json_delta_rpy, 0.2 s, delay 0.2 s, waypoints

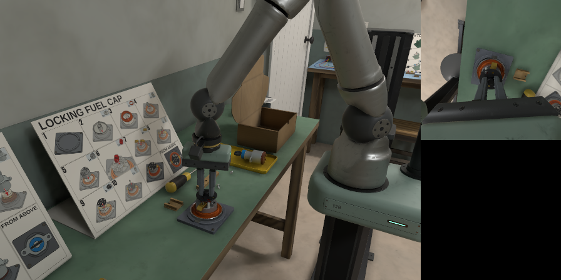R 301 -315 876, 0 0 -100, 32 -95 0, 15. Base. Camera 915 37 1327, -80 -44 -40, -49 87 1

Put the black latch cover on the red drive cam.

{"arm": {"position": {"x": 0.2, "y": -0.1, "z": -15.3}, "rotation": {"roll": 0.1, "pitch": 0.0, "yaw": 0.8}, "grip": 0.06}, "base": {"forward": -0.4, "left": 0.0, "turn_left": 0.0}}
